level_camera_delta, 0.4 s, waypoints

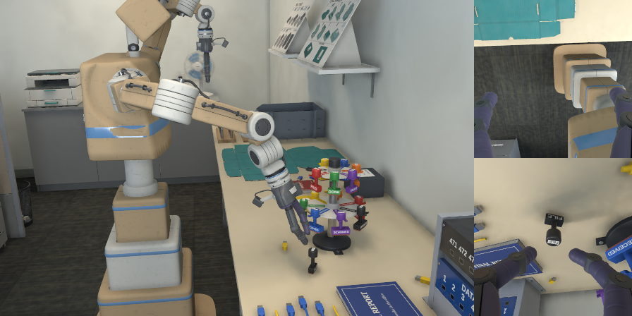R 158 530 1051, 41 90 -11, 25 0 97, 37, tips 0 -27 146, 0 26 147. L -123 222 1815, 0 100 0, 9 0 -100, 126, tips 0 75 146, 0 -74 147. Base. Camera 635, -1 29 96, 100 3 0

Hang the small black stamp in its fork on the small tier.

R507515499500501500500t500500500i500500500 L500500500 B500500500
